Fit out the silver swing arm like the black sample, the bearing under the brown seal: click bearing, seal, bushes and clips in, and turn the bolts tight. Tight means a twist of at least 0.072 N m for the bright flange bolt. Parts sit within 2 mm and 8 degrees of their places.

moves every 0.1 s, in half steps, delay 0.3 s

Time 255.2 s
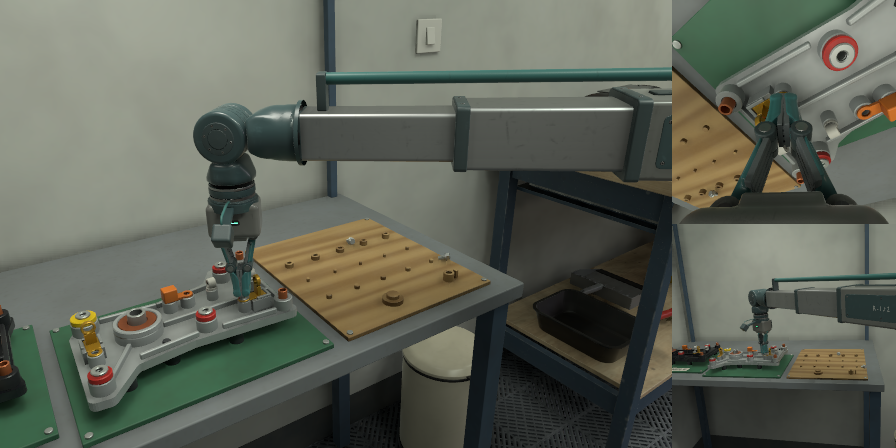C523 R463598424501600500404500472000e488540421

R500500500498342500500
R500500500498342500500
R500500500500342500500
R500500500500342500500
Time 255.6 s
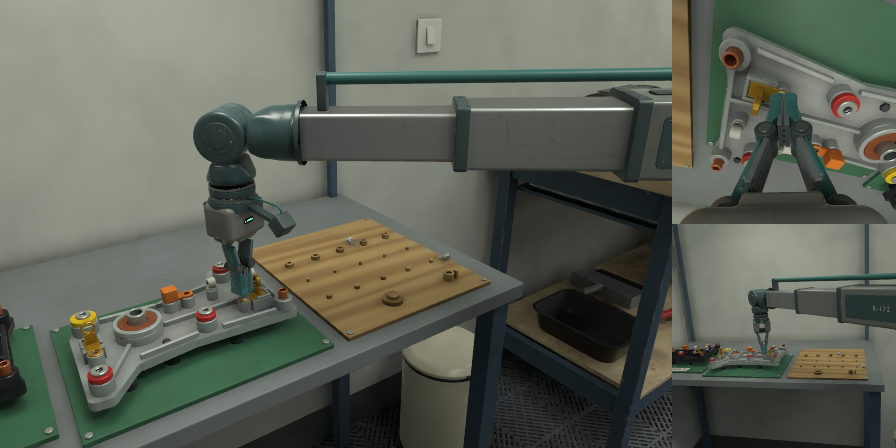C523 R463598424500600500452500412000e488540421

R500500500500342500500
R500502500500340500500
R500502500498340500500
R500500500498340500500
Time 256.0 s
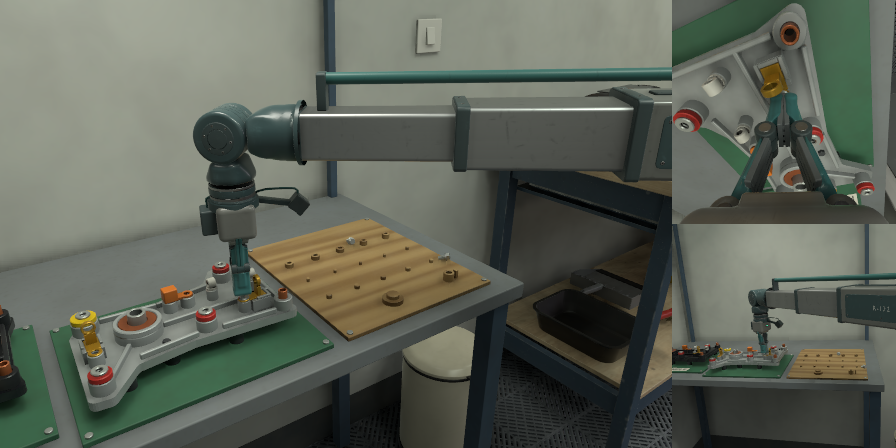C523 R463598424501600500548500412000e488540421

R500500500498342500500
R500500500500342502500
R500500500500342502500
R500500500500342500500
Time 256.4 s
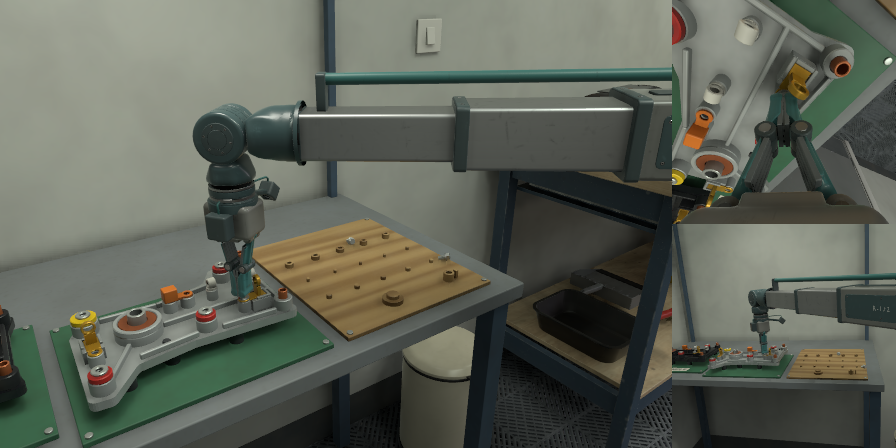C523 R463598424501600500596499472000e488541421

R500500500500342500500
R500500500500350500500
R500506500500390500500
R500510500500446500500
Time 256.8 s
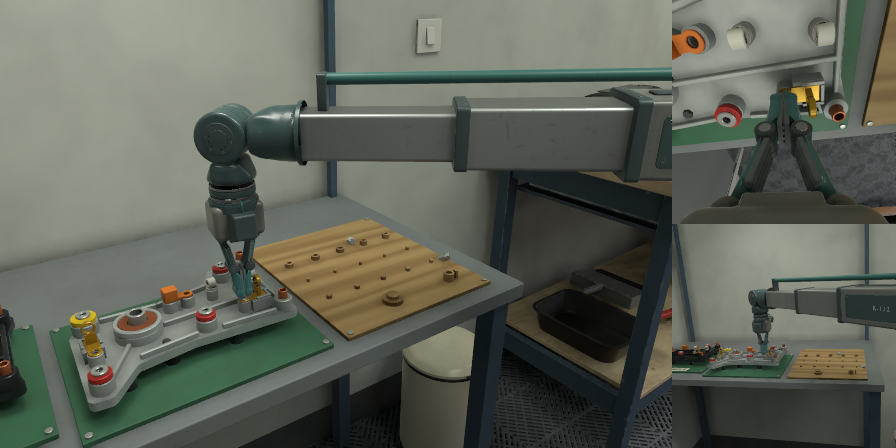C523 R463598424500600500583500556000e488541421

R500510500500524500500
R500508500500588500500
R500508500500630500500
R500508500500650500500
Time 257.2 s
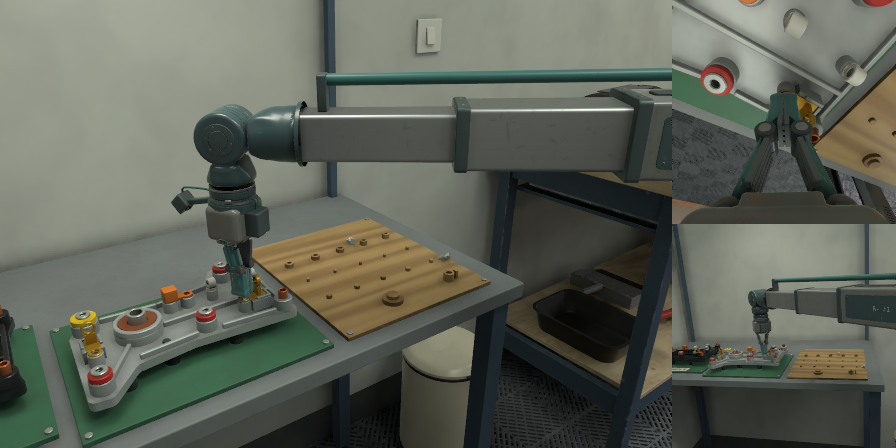C523 R464598424500600500540500592000e488541420

R502508500500656500500
R502508498500658500500
R502508498500658500500
R502510498498658500500
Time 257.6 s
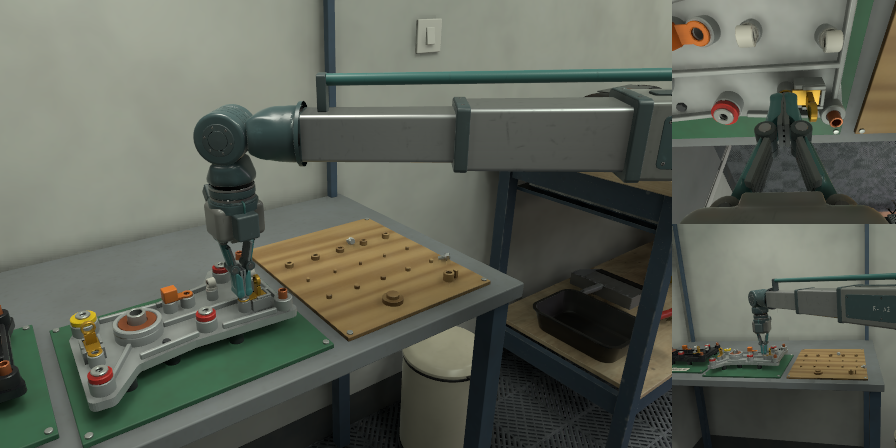C523 R463598424500600500593500536000e488541421

R502510496498658500500
R502510496498658500500
R502510496500658498500
R501510494500658498500
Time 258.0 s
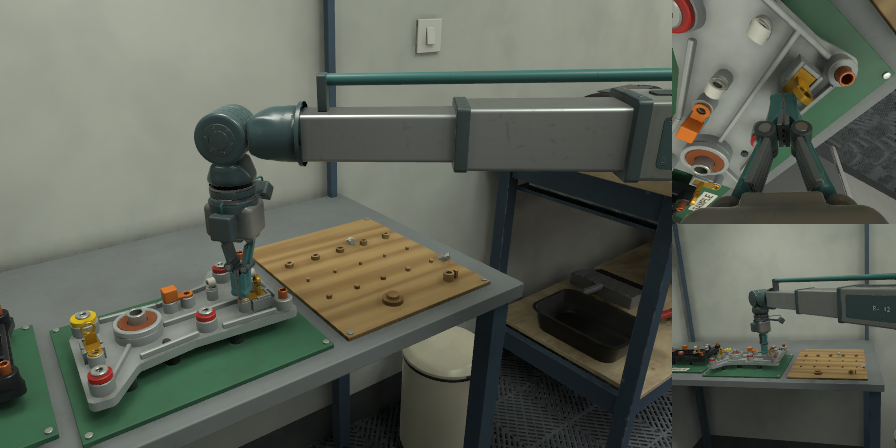C523 R463598425500600500588500452000e488541421

R501510494500658498500
R501510494498656500500
R500510496500656500500
R498510496500658500500
